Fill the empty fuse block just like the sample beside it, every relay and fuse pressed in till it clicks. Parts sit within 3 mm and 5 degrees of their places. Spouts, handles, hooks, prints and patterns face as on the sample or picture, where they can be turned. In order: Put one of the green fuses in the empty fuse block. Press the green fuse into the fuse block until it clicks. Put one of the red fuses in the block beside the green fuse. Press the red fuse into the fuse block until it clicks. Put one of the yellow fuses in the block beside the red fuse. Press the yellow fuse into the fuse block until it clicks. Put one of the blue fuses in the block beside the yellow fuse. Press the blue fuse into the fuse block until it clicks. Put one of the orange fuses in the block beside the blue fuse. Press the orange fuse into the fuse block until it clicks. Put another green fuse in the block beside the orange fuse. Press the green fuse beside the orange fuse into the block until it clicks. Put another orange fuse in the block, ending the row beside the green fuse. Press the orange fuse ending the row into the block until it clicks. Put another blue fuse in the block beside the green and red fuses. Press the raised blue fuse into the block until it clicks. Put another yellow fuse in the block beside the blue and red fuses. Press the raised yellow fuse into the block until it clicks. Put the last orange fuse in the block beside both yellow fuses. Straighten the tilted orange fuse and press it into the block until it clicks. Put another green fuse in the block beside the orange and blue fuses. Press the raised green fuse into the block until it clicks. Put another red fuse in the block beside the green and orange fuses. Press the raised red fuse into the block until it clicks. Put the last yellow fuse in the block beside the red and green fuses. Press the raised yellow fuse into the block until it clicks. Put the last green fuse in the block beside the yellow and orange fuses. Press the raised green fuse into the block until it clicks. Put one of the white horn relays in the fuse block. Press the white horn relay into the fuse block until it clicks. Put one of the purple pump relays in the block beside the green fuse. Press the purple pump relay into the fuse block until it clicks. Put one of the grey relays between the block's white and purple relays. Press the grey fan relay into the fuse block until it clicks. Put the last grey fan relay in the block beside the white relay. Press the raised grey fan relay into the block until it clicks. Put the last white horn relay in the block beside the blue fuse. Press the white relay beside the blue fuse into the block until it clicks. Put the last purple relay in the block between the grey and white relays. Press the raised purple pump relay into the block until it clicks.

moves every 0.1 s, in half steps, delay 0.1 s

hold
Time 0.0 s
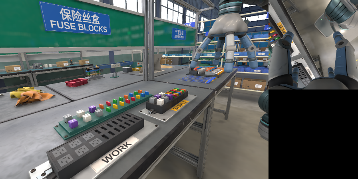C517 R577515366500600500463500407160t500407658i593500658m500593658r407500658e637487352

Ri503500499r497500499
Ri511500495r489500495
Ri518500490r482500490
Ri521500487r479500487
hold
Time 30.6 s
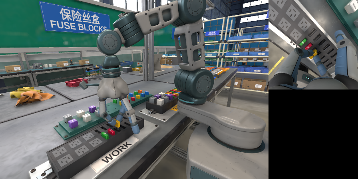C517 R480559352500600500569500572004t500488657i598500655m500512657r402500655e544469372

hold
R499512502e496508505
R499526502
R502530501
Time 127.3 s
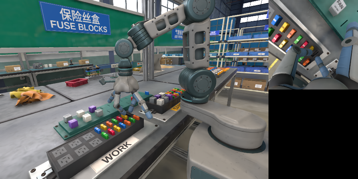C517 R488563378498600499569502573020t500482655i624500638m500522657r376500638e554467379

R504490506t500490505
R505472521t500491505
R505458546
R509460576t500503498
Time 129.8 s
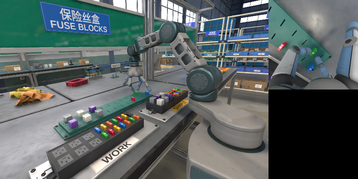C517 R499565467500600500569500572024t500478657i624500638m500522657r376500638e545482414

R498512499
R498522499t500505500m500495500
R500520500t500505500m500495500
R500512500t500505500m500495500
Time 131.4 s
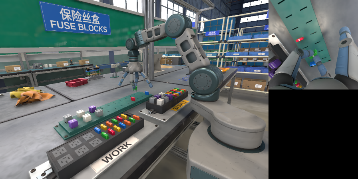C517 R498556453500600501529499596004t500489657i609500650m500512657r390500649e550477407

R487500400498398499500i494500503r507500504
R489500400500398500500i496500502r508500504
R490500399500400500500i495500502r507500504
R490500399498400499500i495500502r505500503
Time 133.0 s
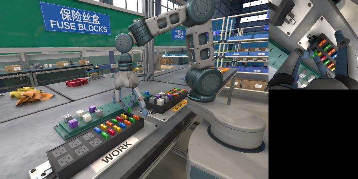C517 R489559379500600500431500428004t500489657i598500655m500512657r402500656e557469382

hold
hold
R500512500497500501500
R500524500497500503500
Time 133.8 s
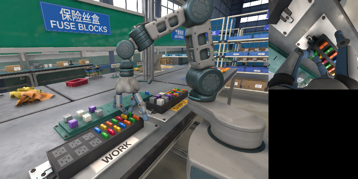C517 R489565379499600499431498427004t500489657i598500655m500512657r402500656e556469382

hold
R500502500t500507497m500488494
R500500500t500502499m500496498
R498498499t500499500m500501500
R498494499t500497500m500503500
R500486500t500495500m500505500
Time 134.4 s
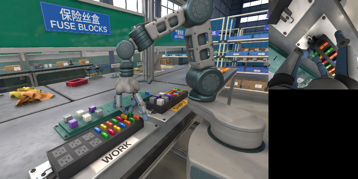C517 R489564379499600499431498427008t500487658i598500655m500513657r402500656e556469382

R505478504t500491500i512500494m500510500r487500493
R515480516501500498500t500493500i518500489m500507500r485500491
R523486525i515500491m500504500r485500491
R517496519501500498500i513500491r487500491
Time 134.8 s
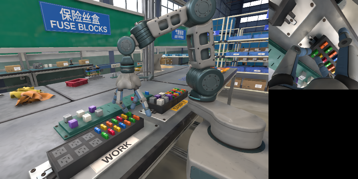C517 R491561381499600499432499427023t500479658i610500649m500521657r391500650e558468382

R506506506i509500493r489500491
R500516500i508500493
R500520500r495500495
R502526501
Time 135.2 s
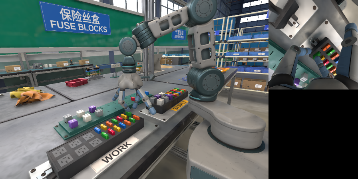C517 R493562383499600499432499427022t500478657i622500640m500519656r379500641e559468383

R502532501r498500498
R503528503m500505503
Rm500508505
Rm500509506
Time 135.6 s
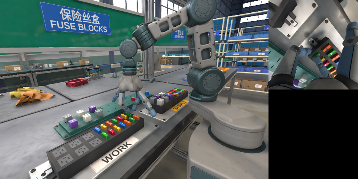C517 R492564382498600499432498427018t500478657i624500638m500516653r376500638e559468383

Rm500510507
Rm500512508
R504510506t500492500m500523508
R502492505m500526507
R485478501503502497500m500527506
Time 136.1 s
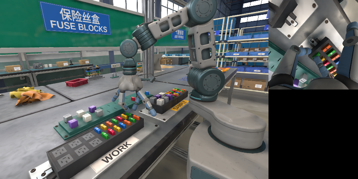C517 R493563383499600499432498427028t500474657i624500638m500521656r376500638e559468383

R455468496m500518503
R429470498t500499500m500497498e441514498
R407482498m500489497
R396494499m500489497
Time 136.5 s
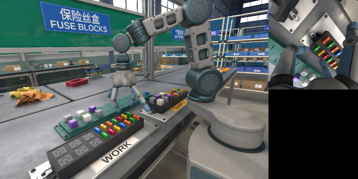C517 R482557383500600500431500428050t500470658i624500638m500539660r376500638e548471383

R391498497
R393500497m500497499
R394502500
R398510499
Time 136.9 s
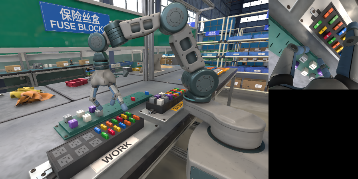C517 R460557382501600500431500428042t500470658i624500638m500531658r376500638e527478381

R405520498
R429528498
R458534500
R483528500
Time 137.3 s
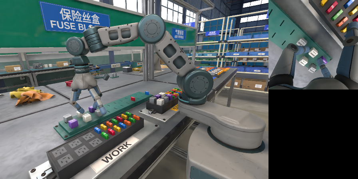C517 R442561382501600500431500427041t500470658i624500638m500530658r376500638e512485379

hold
hold
R500500500
hold
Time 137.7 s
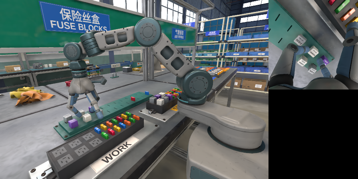C517 R441564382500600500431500428041t500470658i624500638m500530658r376500638e512486379

R500502500t500505500m500495500
R502512501
R502524501t500505500m500495500
R500522500t500505500m500495500
R500512500t500505500m500495500
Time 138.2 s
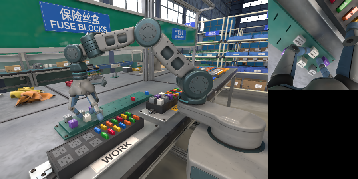C517 R441567382500600500431500428032t500475658i624500638m500526658r376500638e511486379

Rt500505500m500495500
Rt500502499m500496498
Rt500505497i498500502m500490495r504500504
R500496500t500509495i495500504m500484492r507500506
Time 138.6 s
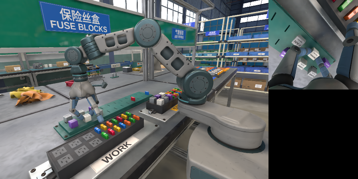C517 R441568382500600500431500428026t500478658i623500638m500523658r377500639e511486379

R500478500i493500506
R499458497t500510496i493500505r507500505
R502444482i493500505r507500505
R505442462i493500505r507500505
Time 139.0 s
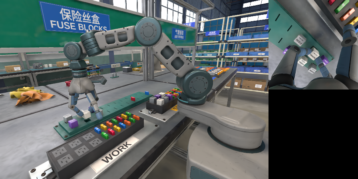C517 R441561381500600500431500428024t500479657i615500645m500522657r386500646e513484378

R508454431i493500505r507500505
R510470408i493500504r507500505
R513486394i493500504r507500504e506494460
R514496390i494500504m500484493r506500504
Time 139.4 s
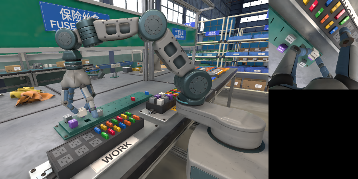C517 R442554366499600500431500428024t500479657i608500650m500522657r393500651e514481373

R515500388
R513500388i496500503r504500502
R513500388i494500503r500500499
R514500390
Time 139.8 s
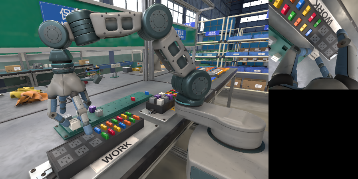C517 R446554340500600500431500428024t500479657i601500654m500522657r399500654e515481360

R512504396i496500502r502500501
R511508406r505500502
R509514435
R504518465
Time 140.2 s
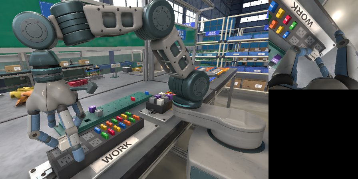C517 R448555321500600500431500428024t500479657i598500656m500522657r401500655e513481353

R502514488
hold
hold
R499498502
hold
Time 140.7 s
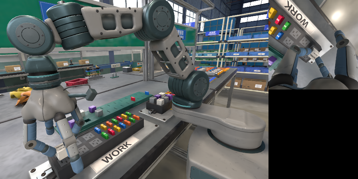C517 R448557319500600500431500428024t500479657i598500656m500522657r403500656e512482350

hold
R499506502
R499512502
R499514502
